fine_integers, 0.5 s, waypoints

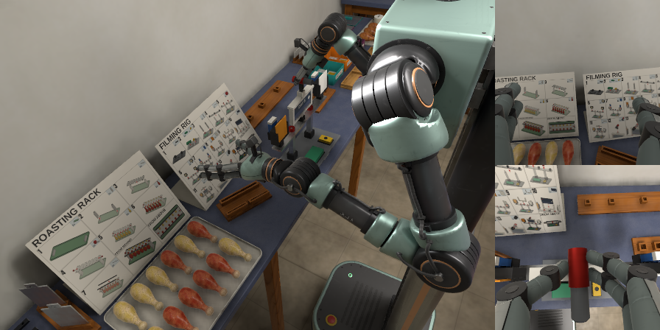R 466 -259 329, 49 -5 -87, -4 -100 4, 17, tips 0 -17 144, 12 17 146, -12 17 146. L 452 238 383, 98 -7 -18, -10 -99 -11, 126, tips 0 75 145, 12 -74 147, -12 -74 147. Base. Camera -8 746 1000, 43 -57 -69, -85 -51 -11
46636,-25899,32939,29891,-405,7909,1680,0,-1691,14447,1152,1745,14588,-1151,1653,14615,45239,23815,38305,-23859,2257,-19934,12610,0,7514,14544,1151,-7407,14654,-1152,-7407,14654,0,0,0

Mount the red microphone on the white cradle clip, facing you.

46558,-25898,31708,29893,-411,7901,234,0,309,13547,1152,-55,13888,-1152,-34,13901,45231,23814,38308,-23855,2247,-19926,12610,0,7516,14543,1152,-7410,14652,-1152,-7410,14652,57,-63,-2
